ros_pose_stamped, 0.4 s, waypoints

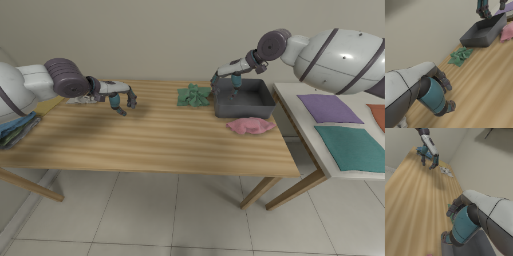R 752 -139 1012, 3 3 -100, 52 85 4, 47, tips 22 24 153, 30 91 154, 6 91 155. L 706 291 965, 9 1 -100, -90 42 -8, 31, tips 22 -33 153, 30 -84 154, 6 -84 154. Base. Head 0 49. Camera 212 0 1396, 66 0 -75, 0 -100 0
right_pose: {position: {x: 0.7520, y: -0.1393, z: 1.0120}, orientation: {x: 0.272, y: 0.962, z: 0.019, w: 0.010}}
right_gripper: {position: 0.0466}
right_thumb: {thumb_x: 0.0215, thumb_y: 0.0242, thumb_z: 0.1532}
right_index: {index_x: 0.0300, index_y: 0.0911, index_z: 0.1544}
right_middle: {middle_x: 0.0056, middle_y: 0.0913, middle_z: 0.1547}
left_pose: {position: {x: 0.7062, y: 0.2906, z: 0.9653}, orientation: {x: -0.538, y: 0.842, z: -0.021, w: 0.038}}
left_gripper: {position: 0.0306}
left_thumb: {thumb_x: 0.0215, thumb_y: -0.0327, thumb_z: 0.1531}
left_index: {index_x: 0.0299, index_y: -0.0837, index_z: 0.1541}
left_middle: {middle_x: 0.0056, middle_y: -0.0835, middle_z: 0.1541}
base: {forward: 0.0000, left: 0.0000, turn_left: 0.000}
head: {pan: -0.001, tilt: 0.851}

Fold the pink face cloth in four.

right_pose: {position: {x: 0.7667, y: -0.2081, z: 0.9198}, orientation: {x: 0.046, y: 0.999, z: -0.026, w: 0.003}}
right_gripper: {position: 0.0471}
right_thumb: {thumb_x: 0.0217, thumb_y: 0.0243, thumb_z: 0.1532}
right_index: {index_x: 0.0300, index_y: 0.0916, index_z: 0.1547}
right_middle: {middle_x: 0.0057, middle_y: 0.0913, middle_z: 0.1546}
left_pose: {position: {x: 0.7063, y: 0.2905, z: 0.9655}, orientation: {x: -0.538, y: 0.842, z: -0.021, w: 0.038}}
left_gripper: {position: 0.0310}
left_thumb: {thumb_x: 0.0216, thumb_y: -0.0322, thumb_z: 0.1528}
left_index: {index_x: 0.0302, index_y: -0.0846, index_z: 0.1538}
left_middle: {middle_x: 0.0059, middle_y: -0.0835, middle_z: 0.1543}
base: {forward: 0.0000, left: 0.0001, turn_left: 0.000}
